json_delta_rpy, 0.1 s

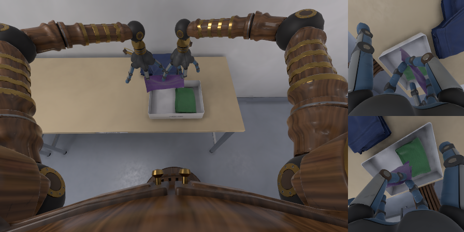R 743 -69 1039, 0 0 -100, -96 -29 0, 0, tips 0 -11 175, 116 0 177, 0 9 174, -115 0 177. L 736 148 1039, 0 0 -100, 96 30 0, 0, tips 0 11 174, 123 0 175, 0 -8 173, -115 0 177. Base. Camera 104 -4 1702, 46 -1 -89, -3 -100 0

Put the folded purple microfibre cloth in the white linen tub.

{"base": {"forward": -0.5, "left": 23.5, "turn_left": 0.1}}
